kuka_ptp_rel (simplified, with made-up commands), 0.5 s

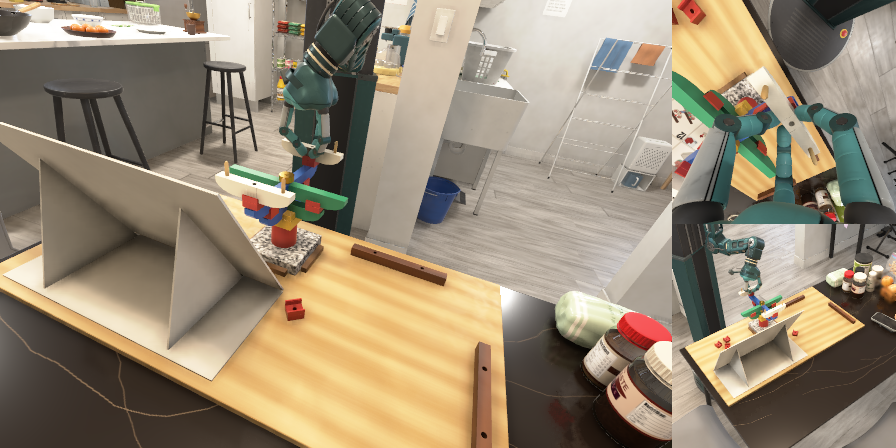R joints 5 -8 120 -39 -107 -112, 310 -78 204, -8 5 -100, -5 100 6, 15, tips 0 -13 149, 20 12 153, -11 6 149. Torso joints 831. Base. Camera 955 -104 444, -83 13 -54, 8 99 12

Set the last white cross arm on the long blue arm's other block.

PTP_REL {A1 -0.01, A2 0.07, A3 -0.01, A4 -0.02, A5 -0.07, A6 -0.05}
GRIP(35.3)
SET_thumb({thumb_x 0.0, thumb_y -17.0, thumb_z 5.5})
SET_index({index_x 20.9, index_y 12.3, index_z 9.2})
SET_middle({middle_x -20.1, middle_y 11.8, middle_z 7.5})
